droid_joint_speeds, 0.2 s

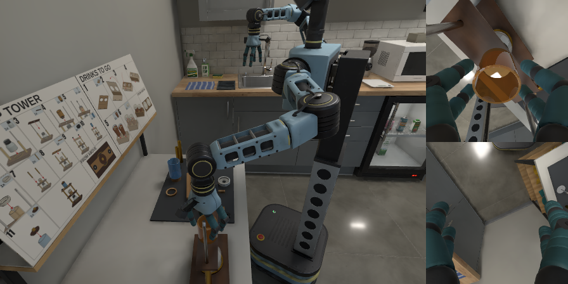R joints 149 43 -121 113 -48 89 147, 378 -160 478, 0 0 -100, 0 100 0, 112, tips 19 -66 131, 19 66 131, -19 66 131, -19 -66 131. L joints 93 129 -106 86 -91 78 -50, 119 685 203, -1 -1 -100, 99 -14 -1, 55, tips 19 36 131, 19 -35 131, -19 -36 131, -19 35 131. Torso joints 782. Base. Camera -142 1022 719, 49 -71 -50, -84 -55 -3

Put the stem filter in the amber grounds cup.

[0.00, 0.00, 0.00, 0.00, 0.00, 0.00, 0.00, 0.00, 0.000, 0.000, 0.000, 0.000, 0.000, 0.000, 0.000, 0.000, 0.000, 0.000, 0.000, 0.000, 0.00, 0.00, 0.00, 0.00, 0.00, 0.00, 0.00, 0.49, 0.000, 0.000, 0.000, 0.000, 0.005, 0.000, 0.000, 0.005, 0.000, 0.000, 0.000, 0.000, 0.000, 0.000, 0.000, 0.00]
